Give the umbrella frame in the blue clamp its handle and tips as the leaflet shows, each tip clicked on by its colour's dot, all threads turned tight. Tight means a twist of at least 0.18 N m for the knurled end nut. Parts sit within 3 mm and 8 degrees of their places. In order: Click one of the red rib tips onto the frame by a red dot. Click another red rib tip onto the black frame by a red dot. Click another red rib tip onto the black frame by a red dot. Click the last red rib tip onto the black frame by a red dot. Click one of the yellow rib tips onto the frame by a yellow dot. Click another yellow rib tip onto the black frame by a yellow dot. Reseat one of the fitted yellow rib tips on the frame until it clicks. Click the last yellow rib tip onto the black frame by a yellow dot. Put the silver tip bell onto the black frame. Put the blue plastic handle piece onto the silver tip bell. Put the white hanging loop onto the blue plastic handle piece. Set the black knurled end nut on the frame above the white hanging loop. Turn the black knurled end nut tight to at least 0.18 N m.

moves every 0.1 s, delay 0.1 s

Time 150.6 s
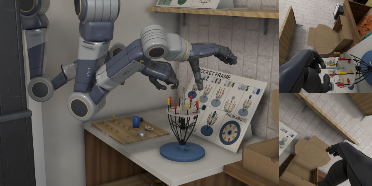C514 R550559531551582527572442539096t515488623i521606624m504606625r487607622l472604602e456582534 L524588606543577546414520547008t517469606i518436608m506456574r490460566l478461559e410585595

L500494500489486504500
L500494500489486504500
L499495500488486504500
L499495500488487503500
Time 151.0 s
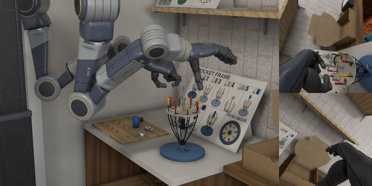C514 R550559530551582527572442539096t515488623i521606624m504606625r487607622l472604602e456582534 L524587606530586541406520527008t517469606i518436608m506456574r490460566l478461559e417584594

L499495501489487503500
L500494501489486504500
L500494500489486504500
L499495500489487504500
